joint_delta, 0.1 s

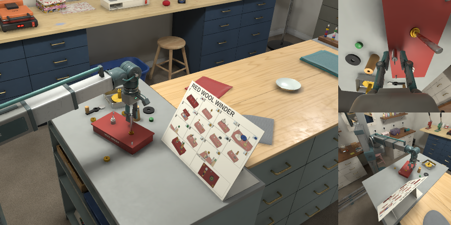R joints 63 95 144 144 0 -95 79, 382 -665 84, 0 0 -100, -60 80 0, 27. Torso joints 635. Base. Camera -911 -515 986, 80 -20 -56, -22 -98 4

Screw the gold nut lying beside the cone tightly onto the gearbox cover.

R500530503503500470493500 B500500500
